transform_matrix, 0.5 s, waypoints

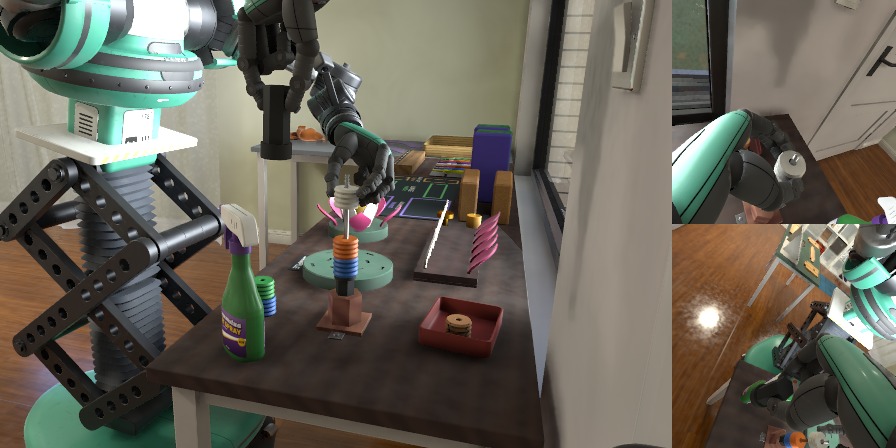R 522 -323 338, -1 -1 -100, -100 5 1, 10, tips 16 29 125, 15 63 125, 6 45 63, -10 43 56, -22 42 51. L 521 -117 200, -1 -79 -61, -100 0 3, 30, tips 17 -23 124, 24 -68 126, 6 -68 125, -10 -43 56, -22 -42 51. Base. Camera 800 -821 370, -38 88 -28, 92 40 2
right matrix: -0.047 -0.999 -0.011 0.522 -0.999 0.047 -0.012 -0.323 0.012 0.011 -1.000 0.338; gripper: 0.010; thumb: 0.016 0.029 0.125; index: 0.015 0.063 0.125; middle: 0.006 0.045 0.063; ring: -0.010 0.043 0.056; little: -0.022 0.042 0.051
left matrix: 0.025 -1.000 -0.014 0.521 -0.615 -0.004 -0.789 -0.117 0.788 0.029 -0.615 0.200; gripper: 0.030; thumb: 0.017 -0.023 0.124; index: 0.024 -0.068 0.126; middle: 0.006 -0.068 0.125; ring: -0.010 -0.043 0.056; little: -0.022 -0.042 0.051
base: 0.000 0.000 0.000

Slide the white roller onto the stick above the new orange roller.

right matrix: -0.047 -0.999 -0.011 0.522 -0.999 0.047 -0.012 -0.323 0.012 0.011 -1.000 0.339; gripper: 0.000; thumb: 0.017 0.040 0.122; index: 0.016 0.052 0.122; ring: -0.010 0.044 0.056; little: -0.021 0.041 0.051
left matrix: 0.025 -1.000 -0.013 0.521 -0.615 -0.005 -0.789 -0.117 0.788 0.028 -0.614 0.155; gripper: 0.015; thumb: 0.018 -0.041 0.120; index: 0.022 -0.056 0.123; middle: 0.006 -0.062 0.124; ring: -0.010 -0.042 0.056; little: -0.021 -0.042 0.051
